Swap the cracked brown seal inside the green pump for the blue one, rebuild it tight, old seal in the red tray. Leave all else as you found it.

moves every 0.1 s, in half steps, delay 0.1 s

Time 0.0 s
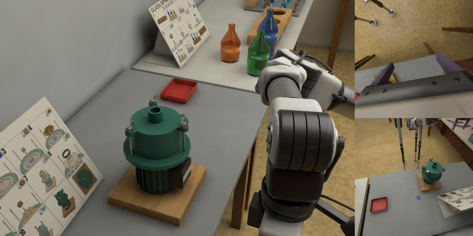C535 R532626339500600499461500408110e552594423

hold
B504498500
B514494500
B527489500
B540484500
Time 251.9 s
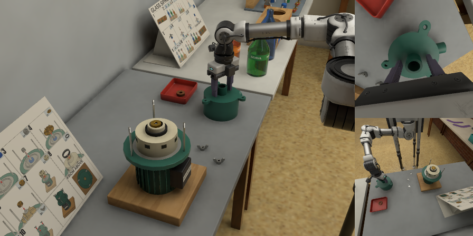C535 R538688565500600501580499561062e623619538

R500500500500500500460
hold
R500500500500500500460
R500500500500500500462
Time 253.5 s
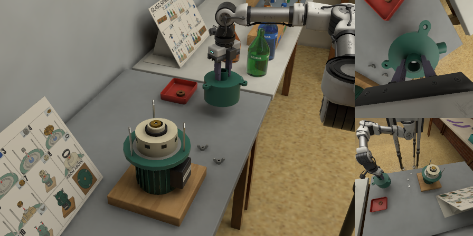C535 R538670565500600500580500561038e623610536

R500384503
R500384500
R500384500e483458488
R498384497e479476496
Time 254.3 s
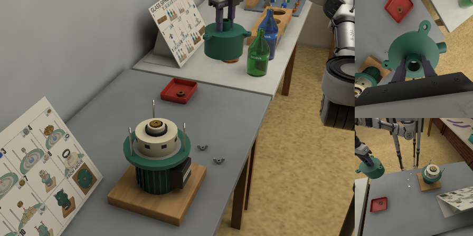C535 R536624562500600501579500561038e616596533

R450470410
R448486404
R448492401
R448494401
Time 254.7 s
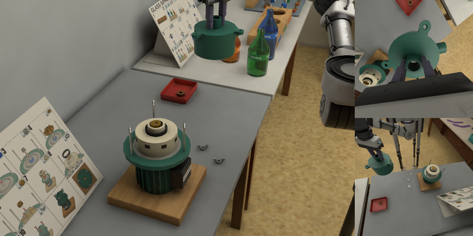C535 R526617544500600501579499561038e609592532

R448494401e450494500
R448494404
R448496404500500500500
R449494403
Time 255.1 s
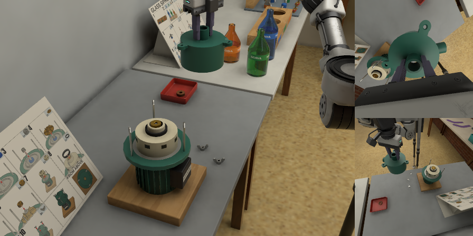C535 R515617523500600501579499561038e599590532

R448494401
R448494401e426494485
R449494403e418506487
R448494404e420500480
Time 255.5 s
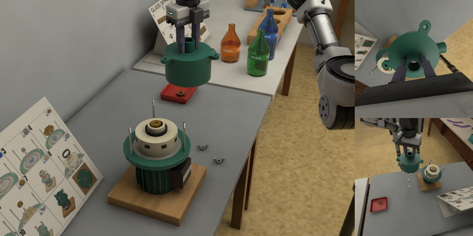C535 R504617502501600501580499561038e585586529

R448494404e422490469
R449492403e413504468
R449494403e412506463
R451494409
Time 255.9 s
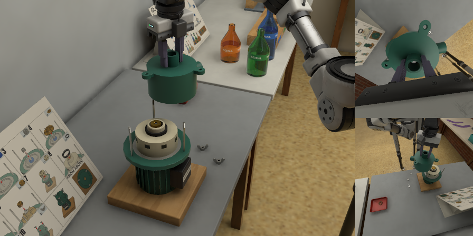C535 R493617481501600501579499561038e567587523

R457496417
R471504442
R484514469
R496510491
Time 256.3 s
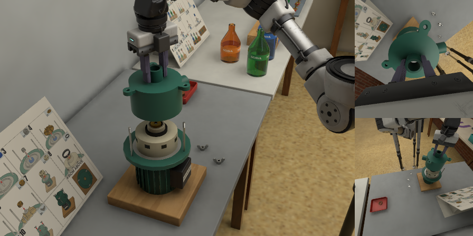C535 R484618464501600501579499561038e553586515

hold
hold
hold
hold
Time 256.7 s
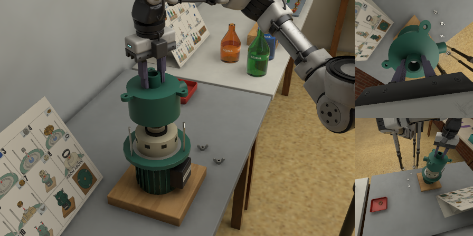C535 R483620463501600501579499561038e552587514

hold
R503492500
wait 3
R502506499
R503522498
R503538498
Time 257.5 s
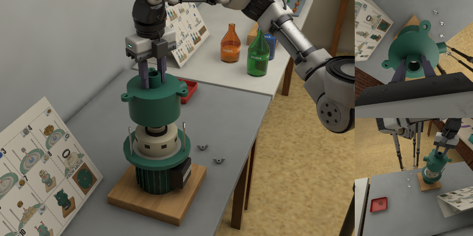C535 R483621463500600501579499561038e553587515

R503546500
R501550502
R502548499
R502540499
